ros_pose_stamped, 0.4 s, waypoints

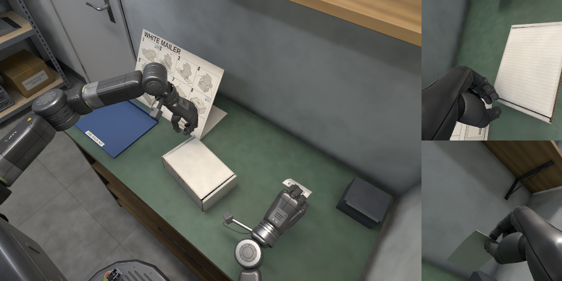R 626 -330 183, 90 -8 -42, 42 -3 91, 0, tips 16 44 123, 17 53 125, 7 45 63, -10 43 57, -22 41 52. L 591 78 162, -12 19 -97, -61 76 22, 11, tips 15 -34 124, 21 -59 125, 4 -60 126, -12 -60 122, -28 -62 109. Base. Camera 221 -351 862, 46 38 -81, 63 -77 0
right_pose: {position: {x: 0.6257, y: -0.3300, z: 0.1826}, orientation: {x: 0.620, y: 0.570, z: 0.364, w: 0.398}}
right_gripper: {position: 0.0000}
right_thumb: {thumb_x: 0.0155, thumb_y: 0.0441, thumb_z: 0.1227}
right_index: {index_x: 0.0167, index_y: 0.0525, index_z: 0.1249}
right_middle: {middle_x: 0.0065, middle_y: 0.0449, middle_z: 0.0634}
right_ring: {ring_x: -0.0099, ring_y: 0.0428, ring_z: 0.0565}
right_little: {little_x: -0.0221, little_y: 0.0413, little_z: 0.0517}
left_pose: {position: {x: 0.5914, y: 0.0778, z: 0.1622}, orientation: {x: 0.326, y: -0.939, z: -0.109, w: 0.027}}
left_gripper: {position: 0.0105}
left_thumb: {thumb_x: 0.0149, thumb_y: -0.0340, thumb_z: 0.1245}
left_index: {index_x: 0.0208, index_y: -0.0594, index_z: 0.1255}
left_middle: {middle_x: 0.0041, middle_y: -0.0597, middle_z: 0.1258}
left_ring: {ring_x: -0.0124, ring_y: -0.0596, ring_z: 0.1219}
left_little: {little_x: -0.0277, little_y: -0.0620, little_z: 0.1091}
base: {forward: 0.0000, left: 0.0000, turn_left: 0.000}

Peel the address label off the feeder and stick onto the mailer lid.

right_pose: {position: {x: 0.5846, y: -0.2133, z: 0.1883}, orientation: {x: 0.633, y: 0.541, z: 0.369, w: 0.412}}
right_thumb: {thumb_x: 0.0205, thumb_y: 0.0726, thumb_z: 0.1072}
right_index: {index_x: 0.0237, index_y: 0.0202, index_z: 0.1045}
right_middle: {middle_x: 0.0065, middle_y: 0.0448, middle_z: 0.0632}
right_ring: {ring_x: -0.0100, ring_y: 0.0430, ring_z: 0.0569}
right_little: {little_x: -0.0218, little_y: 0.0413, little_z: 0.0518}
left_pose: {position: {x: 0.5912, y: 0.0777, z: 0.1623}, orientation: {x: 0.325, y: -0.939, z: -0.109, w: 0.027}}
left_gripper: {position: 0.0103}
left_index: {index_x: 0.0208, index_y: -0.0599, index_z: 0.1256}
left_middle: {middle_x: 0.0041, middle_y: -0.0596, middle_z: 0.1258}
left_ring: {ring_x: -0.0124, ring_y: -0.0595, ring_z: 0.1211}
left_little: {little_x: -0.0276, little_y: -0.0620, little_z: 0.1092}
